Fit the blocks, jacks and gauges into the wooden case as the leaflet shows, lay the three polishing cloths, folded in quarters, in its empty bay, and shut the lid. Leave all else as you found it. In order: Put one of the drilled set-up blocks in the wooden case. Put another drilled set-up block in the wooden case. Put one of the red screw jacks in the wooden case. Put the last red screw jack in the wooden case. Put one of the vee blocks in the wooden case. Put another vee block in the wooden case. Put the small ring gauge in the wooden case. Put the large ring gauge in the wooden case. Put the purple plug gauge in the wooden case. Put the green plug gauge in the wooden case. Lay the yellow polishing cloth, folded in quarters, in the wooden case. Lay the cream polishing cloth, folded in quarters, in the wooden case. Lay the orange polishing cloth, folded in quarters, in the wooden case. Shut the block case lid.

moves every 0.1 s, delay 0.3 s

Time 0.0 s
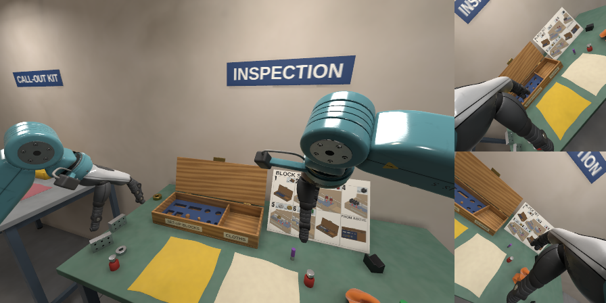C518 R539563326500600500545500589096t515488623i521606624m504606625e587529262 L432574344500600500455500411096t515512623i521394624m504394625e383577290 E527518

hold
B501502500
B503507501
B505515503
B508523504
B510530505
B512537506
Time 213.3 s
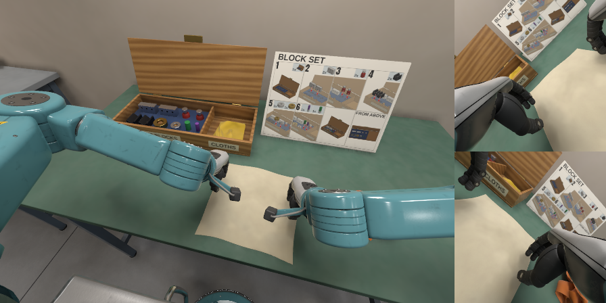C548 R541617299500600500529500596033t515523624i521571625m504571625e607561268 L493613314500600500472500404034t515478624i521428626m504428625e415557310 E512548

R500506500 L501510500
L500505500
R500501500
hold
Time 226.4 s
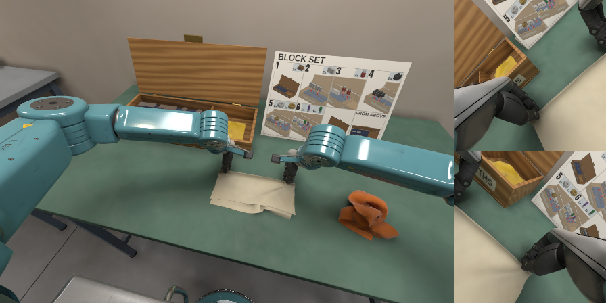C548 R547622325495598479521521595000t515542625i522548625m504547626e605560270 L498622336495598480479479405000t515461625i522450626m507451624e423557312 E512548

hold
hold
Rt505532483i497482490m501490493 Lt504467483i497522489m498508495
Rt502512494i499498497m500504498 Lt502486493i499506497m498497499
Rt501490499i500516501m500515500 Lt501509499i500486500m499484501
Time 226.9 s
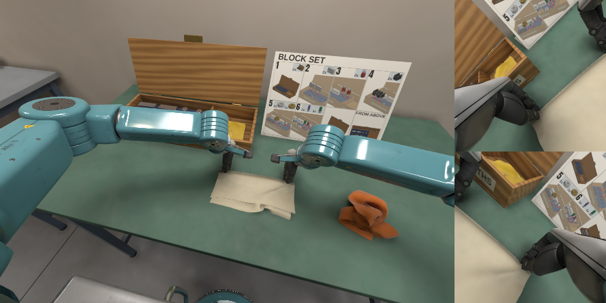C548 R547622326495598479521521595000t515542625i522548625m504547626e604561270 L498622336495598480479479405000t515461625i522450626m507451624e423558312 E512548

Rt501480500i500523501m501518500 Lt501517500i500480500m501480501
Rt501477501i499521500m501517500 Lt501520500i499478499m500480501
Rt500486501i499511500m500512500 Lt500512501i499488500m500490501
Rt500496500 L500500500t500504500
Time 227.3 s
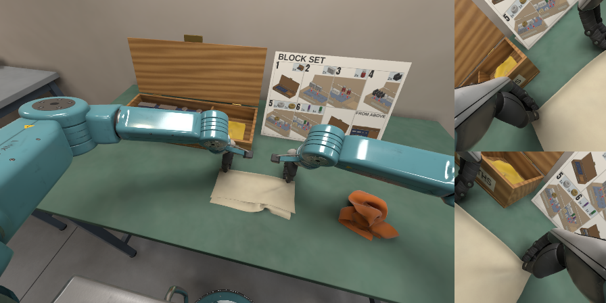C548 R547622326495598479521521595011t515535623i522562626m504560625e604561270 L498622336495598480479479404013t515467624i522440626m504438625e423558312 E512548

Ri500502500
hold
hold
hold
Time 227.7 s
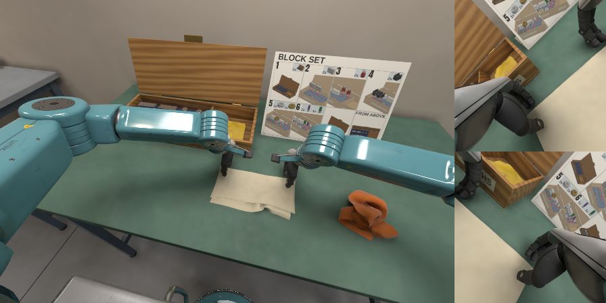C548 R547622326495598480521521595034t515522624i521571625m504572625e604560270 L498622336495598480479479404035t516478624i521429625m504428626e423557312 E512548

Li501498500
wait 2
Ri500501501
Lm500500499
R501499500 L500500501
R501497501 L500498501
R502493500501500500500 L501495501i499499501
R504489496i500499500 L501491500501502500500i499500500
R507487491502500499500 L501488498502504499500i500501500
R509485488503500499500 L500486496503507499500m500500501
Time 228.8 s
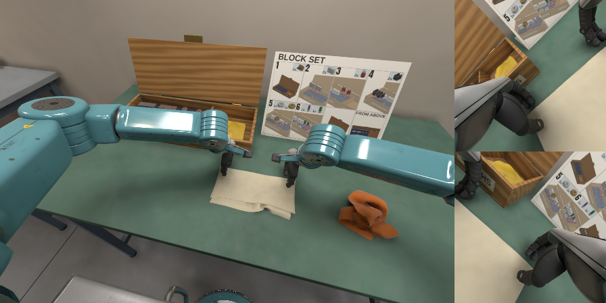C548 R547621326495598480521521595035t515522624i521572626m504572625e605560270 L498621337495598480479479405036t516478624i522427625m504429625e423557312 E512548

R510484486504500499500 L500486494504508499500i500501500
R511483485504500499500 L500486493504508499500
R511483484503500499500 L500486493503508499500
R510483485503500499500 L500486493503509499500
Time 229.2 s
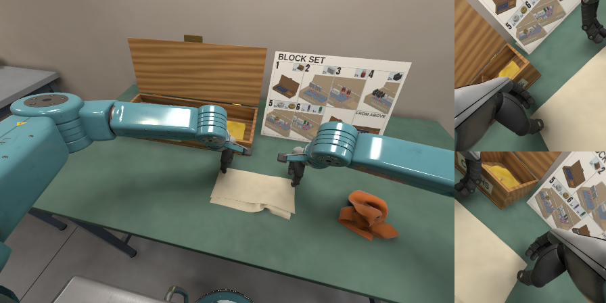C548 R550615322496599484521517596034t515522624i521571626m504572625e610557266 L498616336495598483472483406035t516478624i521428625m504428625e421555311 E512548

R509485486503500499500 L500487494503508498500
R508488489503500500500 L500489495503506498500
R506492492502500500500 L500492497502505499500
R504495495 L500495498501503500500
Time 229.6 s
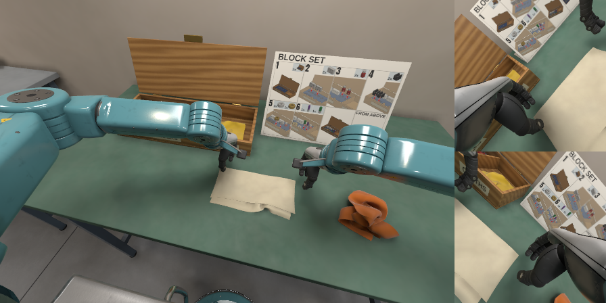C548 R555608316498599489522511597034t515522624i521571626m504572625e616554260 L498610333495599489460488409035t516478624i521429625m504428626e417552311 E512548

R502497497 L500497499
L500499500500501500500
hold
hold
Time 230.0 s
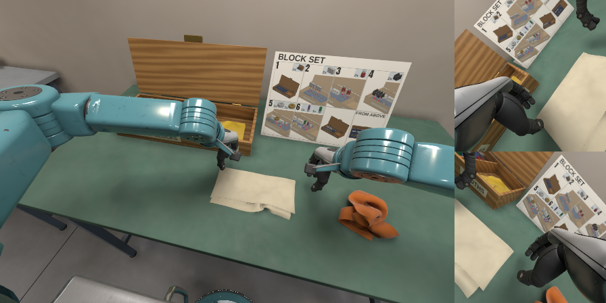C548 R557605313498600492521508597034t515522624i521571626m504572625e618552258 L498607332496600492455491411035t516478624i521429625m504428626e415551310 E512548

R502500499t500497500i500503499m500503500 L501501499500501500500
R505499497t500491500i500509499m500508500 L503501498500504500500e500497500
R509499495501501500500t500489500i500511500m500510500 L505501496500507499500e500496500
R512499493t500492500 L506500496501510499500
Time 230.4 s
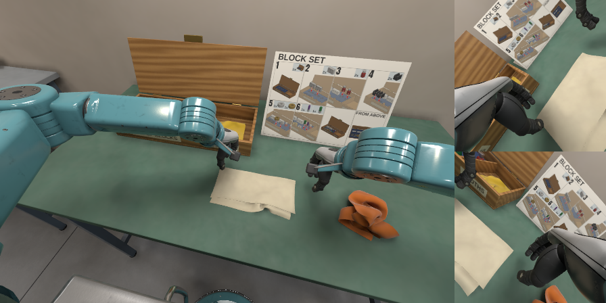C548 R557605312498600492521509597034t515522624i521571626m504572625e618552257 L498607332496600492454491412035t516478624i521429625m504428626e415551310 E512548

R516498491501501500500 L507501495501513500500
R518497490501502499500 L508501494501515499500
R519498489501502499500 L509501493501516499500
R520498489501502500500 L509502493501516499500
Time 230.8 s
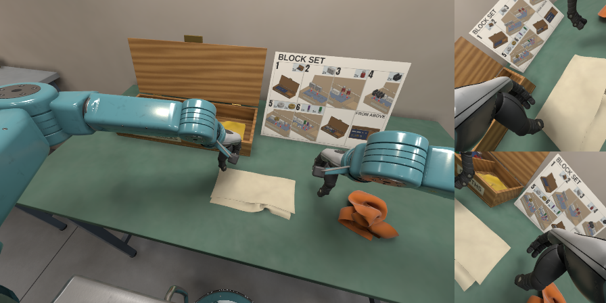C548 R561604310498600493523508597055t515512624i521582625m504582625e622552252 L500608330496600494443492418035t516478624i521429625m504428626e415550311 E512548

R520497489501502500500 L509502493500516499500
R520497489500502500500 L509502493500516499500
R519498489500502500500 L509501493501516499500
R519498489501502499500 L510501493501516499500
